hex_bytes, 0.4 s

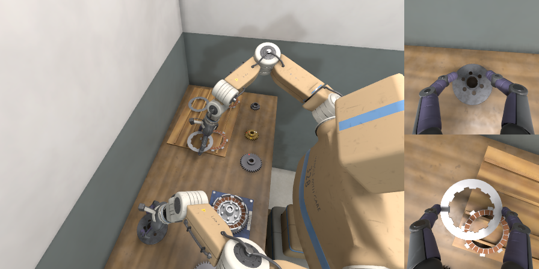R -50 820 605, -35 94 0, 0 0 100, 116, tips 0 -67 147, 0 66 147. L -245 810 239, -64 77 9, 14 0 99, 54, tips 0 36 146, 0 -35 147. Base. Camera 896, -4 79 61, 100 5 0

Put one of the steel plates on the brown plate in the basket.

6DC3916EC8AE80F6093198008008008008008007FF7FC800800800800922800800800800800800800800800
